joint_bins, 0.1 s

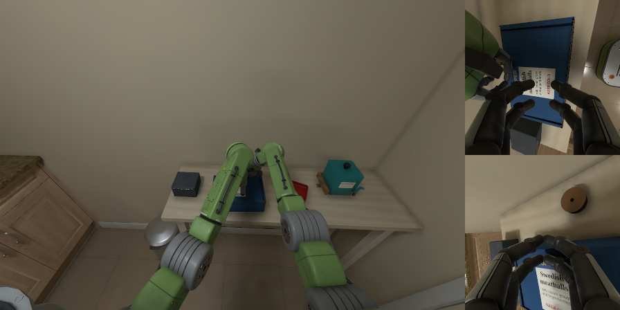R joints -6 31 44 24 56 -89 133, 729 -6 112, 34 53 -78, -11 -80 -59, 0, tips 19 -5 146, 18 8 146, -18 8 145, -18 -6 146. L joints -24 11 62 45 39 -127 67, 606 -3 144, 30 -1 -95, -95 -1 -30, 25, tips 18 21 147, 18 -20 147, -18 -20 146, -18 20 146. Torso joints 748. Base. Camera 121 3 725, 77 3 -64, 4 -100 0

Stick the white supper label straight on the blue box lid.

132 127 130 128 131 124 127 0 128 128 128 128 128 128 128 128 128 128 128 128 126 122 126 140 116 139 122 51 128 128 128 128 128 128 128 128 128 128 128 128 128 128 128 128
